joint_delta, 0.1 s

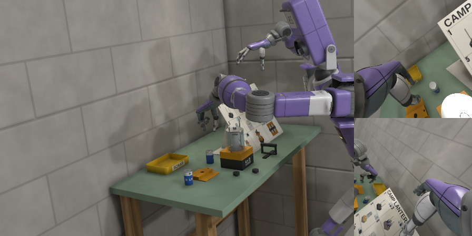R joints 112 117 -31 128 -72 73 -158, 321 -382 391, 34 0 -94, 94 0 34, 96, tips 15 -12 123, 21 106 124, 4 106 125, -13 107 122. L joints 123 13 -83 90 68 -70 45, 550 -113 178, 0 0 -100, -82 58 0, 18, tips 15 -23 124, 15 -70 125, 6 -43 74, -10 -40 66. Torso joints 390. Base. Camera 592 1596 643, 5 -97 -23, -99 -3 -11

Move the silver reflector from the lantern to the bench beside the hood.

R502502493504498496500500t500500500i500500500r500500500 L537491512550518458558497t500497499i500503500m500499500r500499500 T502 B500500500
